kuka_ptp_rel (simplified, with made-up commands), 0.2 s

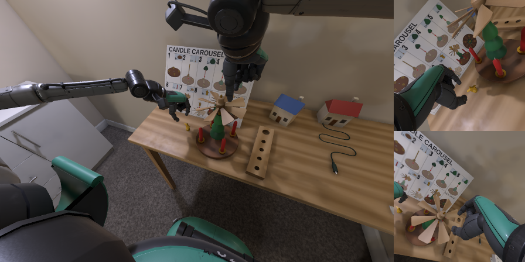R joints 117 13 -87 105 71 -98 95, 453 71 266, 3 -2 -100, 99 -12 3, 19, tips 15 24 125, 15 71 126, 7 44 66, -10 41 58, -22 41 53. L joints 123 82 -126 121 75 -39 17, 480 266 90, 4 -2 -100, -88 46 -4, 18, tips 15 -23 124, 15 -70 125, 7 -44 74, -10 -40 66, -21 -39 60. Torso joints 224. Base. Head 23 42. Camera 140 33 470, 58 29 -77, 38 -92 -6

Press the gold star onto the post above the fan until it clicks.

R: PTP_REL {A1 1.35, A2 11.04, A3 1.93, A4 9.95, A5 3.35, A6 3.86, A7 -7.71}
R: GRIP(24.9)
R: SET_middle({middle_x 0.0, middle_y 0.0, middle_z 3.4})
R: SET_little({little_x 1.2, little_y -1.4, little_z 3.4})
L: PTP_REL {A1 -5.74, A2 -2.34, A3 1.91, A4 -1.57, A5 -2.13, A6 3.47, A7 0.32}
L: GRIP(18.4)
SET_torso({t1 2.5})
